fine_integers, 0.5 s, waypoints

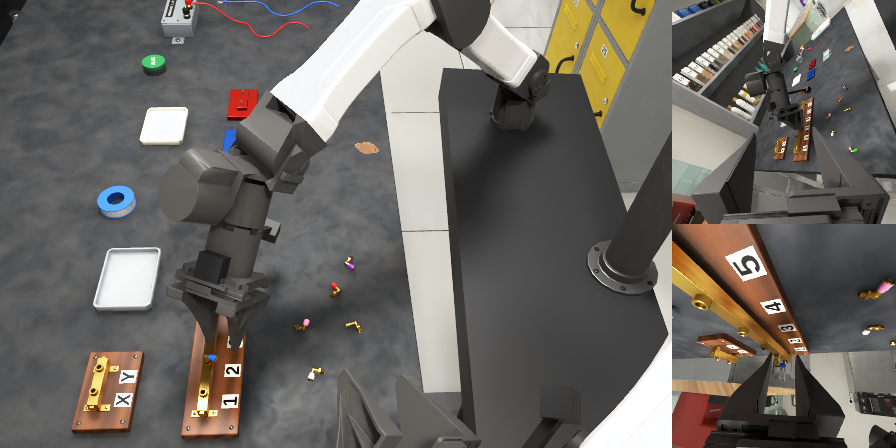R 452 134 50, 21 66 -72, -95 31 1, 31. L 276 268 215, 60 -77 -21, -66 -33 -68, 75. Camera 305 514 696, 3 -66 -75, -100 -6 1
45243,13443,5014,-14452,20001,5863,3104,27593,26841,21525,15896,-17633,19203,7500

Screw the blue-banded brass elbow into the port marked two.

46713,15116,5584,-15392,18963,6410,3190,27604,26856,21516,15891,-17635,19202,7500
